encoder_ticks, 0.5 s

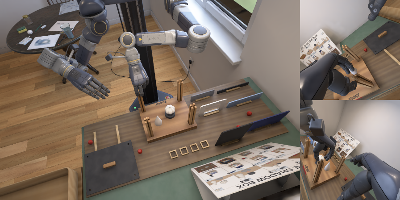R joints 77 47 -42 110 91 -94 -17, 410 -275 1156, 13 39 -91, 78 53 34, 96, tips 15 -12 123, 21 106 124, 4 106 125, -13 107 122, -28 104 102. L joints -6 84 -85 95 47 -101 97, 419 -113 1082, 0 -3 -100, -100 -1 0, 26, tips 14 -25 124, 24 -66 126, 6 -67 126, -11 -43 56, -22 -41 51. Torso joints 667. Base. Camera 953 -127 1708, -59 7 -80, 27 95 -12
2930,2581,1572,3305,3087,980,1851,96,15,-12,123,21,106,124,4,106,125,-13,107,122,-28,104,102,1975,3008,1086,3133,2588,903,3150,26,14,-25,124,24,-66,126,6,-67,126,-11,-43,56,-22,-41,51,667,0,0,2048

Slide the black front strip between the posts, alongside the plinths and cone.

2931,2581,1569,3305,3087,982,1850,96,15,-12,123,21,106,124,4,106,125,-13,107,122,-28,104,102,2158,3128,1124,3280,2731,908,3127,39,15,-19,124,24,-74,125,6,-74,125,-10,-41,63,-22,-40,57,668,0,0,2048
